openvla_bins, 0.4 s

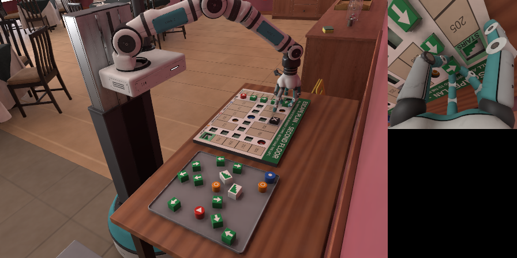R 447 -129 1307, 9 83 55, 84 23 -48, 29, tips 0 -23 146, 89 -29 145, 13 18 146, -13 18 146, -89 -29 145. Base. Camera 689, -9 -83 -55

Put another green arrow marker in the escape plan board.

128 129 128 128 128 128 23 128 120 132 128 128 128 130 134 131 126 134 131 128 128 128 128 128 128
